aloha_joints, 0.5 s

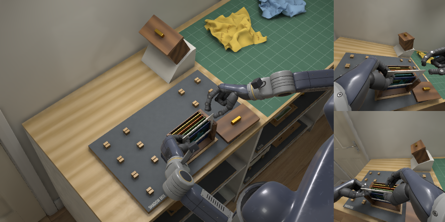R joints 66 66 -101 122 41 -40 88, 450 -58 1013, 6 73 -68, 100 -7 2, 20, tips 15 29 124, 24 65 125, 6 65 125, -10 40 66, -21 39 60. L joints 83 -10 -73 113 40 -71 11, 453 56 948, 8 -80 -59, -100 -9 -2, 0, tips 15 -45 122, 23 -49 125, 6 -49 123, -10 -38 58, -22 -41 51. Torso joints 610. Base. Camera 2 566 2047, 43 -40 -81, -68 -74 1
[1.445, -0.180, -1.277, 1.975, 0.693, -1.242, 0.188, 0.00, 0.015, -0.045, 0.122, 0.023, -0.049, 0.125, 0.006, -0.049, 0.123, -0.010, -0.038, 0.058, -0.022, -0.041, 0.051, 1.153, 1.160, -1.759, 2.126, 0.715, -0.690, 1.535, 0.21, 0.015, 0.029, 0.124, 0.024, 0.065, 0.125, 0.006, 0.065, 0.125, -0.010, 0.040, 0.066, -0.021, 0.039, 0.060, 0.610, 0.000, 0.000, 0.000]

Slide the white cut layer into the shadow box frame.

[1.447, -0.178, -1.276, 1.975, 0.695, -1.243, 0.188, 0.00, 0.017, -0.060, 0.115, 0.020, -0.039, 0.120, 0.005, -0.043, 0.120, -0.010, -0.038, 0.059, -0.021, -0.041, 0.051, 1.147, 1.153, -1.759, 2.124, 0.706, -0.695, 1.538, 0.21, 0.015, 0.029, 0.124, 0.024, 0.065, 0.125, 0.006, 0.065, 0.125, -0.010, 0.040, 0.066, -0.021, 0.039, 0.059, 0.610, 0.000, 0.000, 0.000]
